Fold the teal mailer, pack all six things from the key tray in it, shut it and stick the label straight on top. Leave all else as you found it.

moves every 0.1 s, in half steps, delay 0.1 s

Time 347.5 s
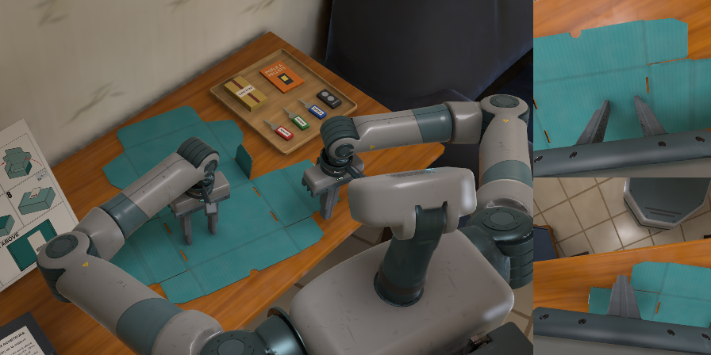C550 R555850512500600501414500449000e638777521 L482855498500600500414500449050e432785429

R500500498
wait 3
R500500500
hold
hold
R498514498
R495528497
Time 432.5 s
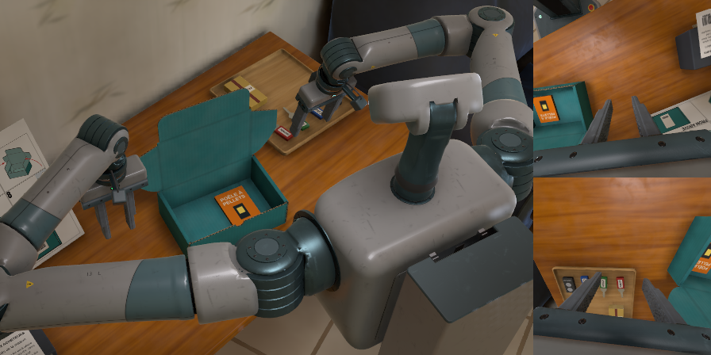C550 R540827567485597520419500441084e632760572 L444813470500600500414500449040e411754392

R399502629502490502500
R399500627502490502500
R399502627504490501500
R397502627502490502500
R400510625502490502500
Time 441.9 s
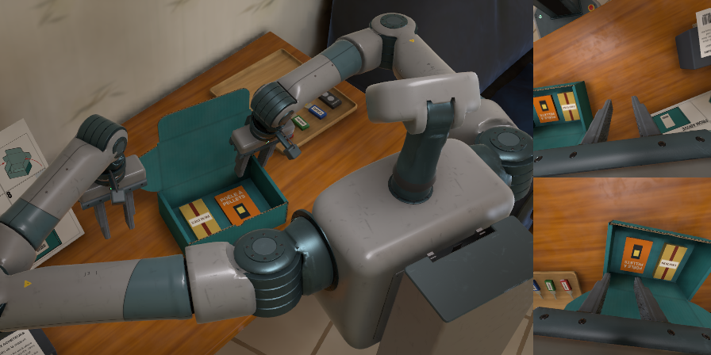C550 R514826530485597522416499446049e590763568 L444813470500600500414500449040e411754392

R632500591500496500500
R626500596500494500500
R606502608500492498500
R584504624500490498500
R562504639500488498500
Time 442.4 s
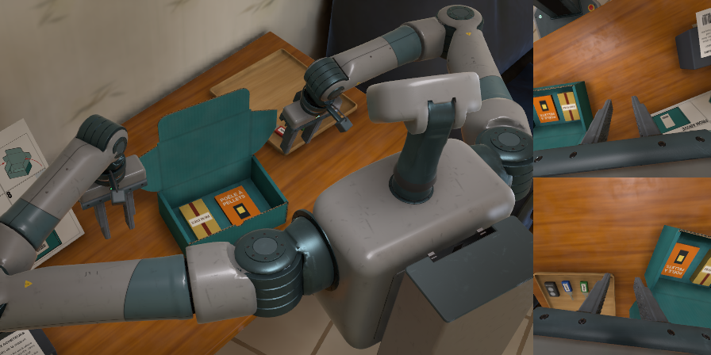C550 R538827551484597521419499441049e625761573 L444813470500600500414500449040e411754392

R551504646500486500500
R543504650502484500500
R541504650502484500500
R541506650502484500500
R540512646502484502500
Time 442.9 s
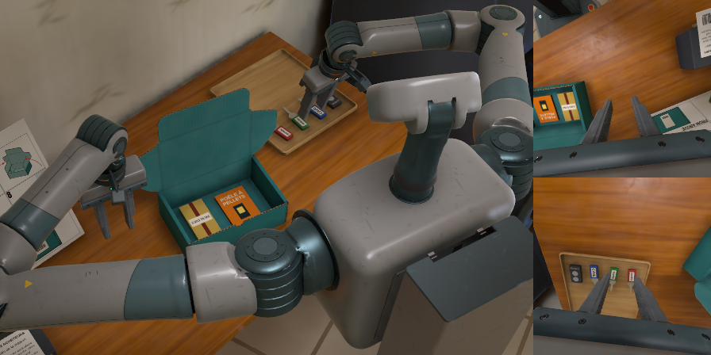C550 R547828582483597518426499433049e643759571 L444813470500600500414500449040e411754392

R533542625502486502500
R527572593502490502500
R516568554
R508542525
hold
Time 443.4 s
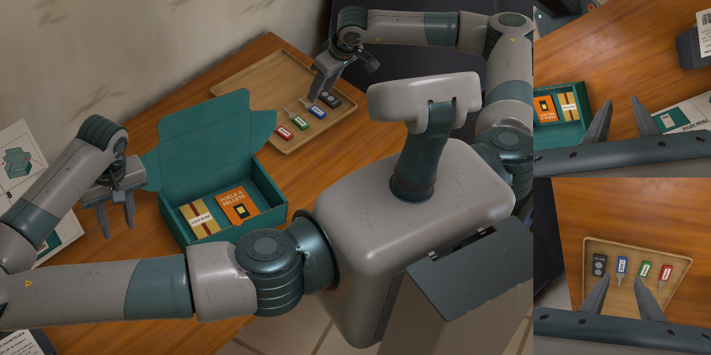C550 R552839601481597517431499428049e647763569 L444813470500600500414500449040e411754392

hold
hold
R502500498
hold
hold
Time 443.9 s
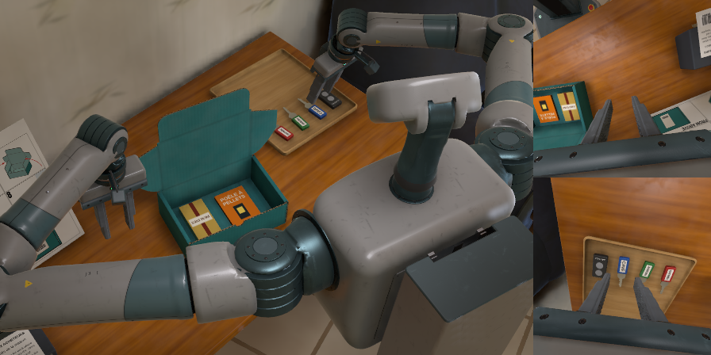C550 R551839601481597518431499428049e647763569 L444813470500600500414500449040e411754392

R502500498
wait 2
R502532498500498498494
R501562496
R501572496
R502558498
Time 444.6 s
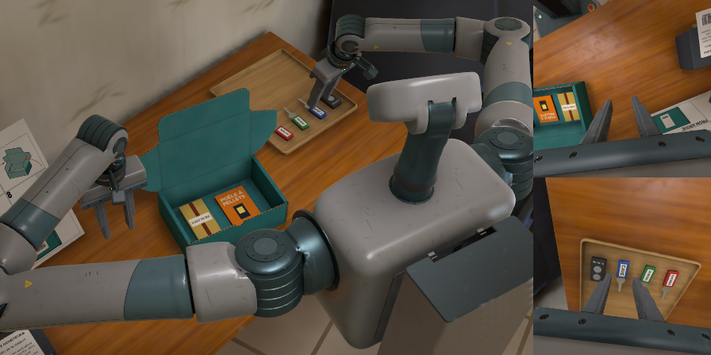C550 R551847600482597517431500427043e646767569 L444813470500600500414500449040e411754392

R502538498
R502528498 L502498498
R502518498
R502512498500500500473
R502506500
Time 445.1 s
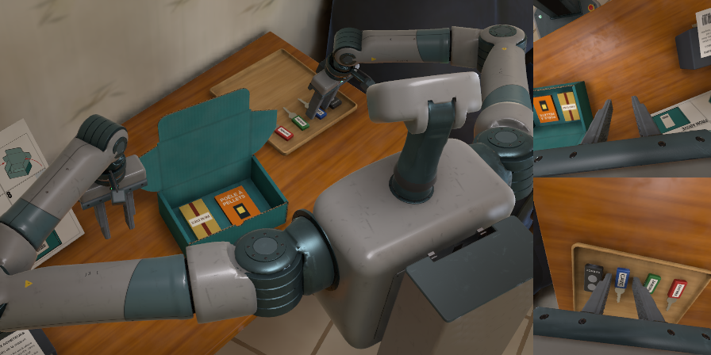C550 R552853600482597517431500428031e645770569 L444813470500600500414500449040e411754392

hold
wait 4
R502490500
R502480500
R502460500
R502444498
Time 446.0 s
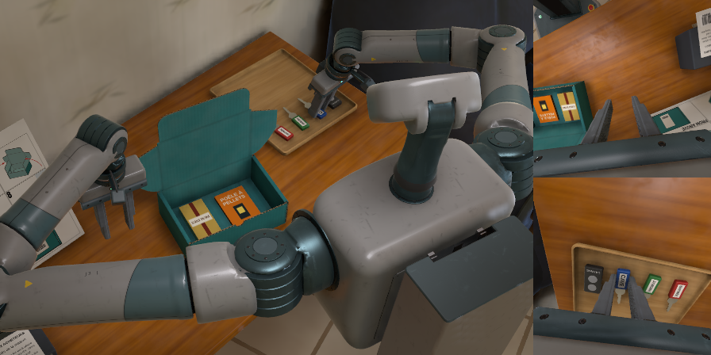C550 R552852600482597517431500427024e645769569 L444813470500600500414500449040e411754392

R502428498
R502424500
R502442500
hold
hold
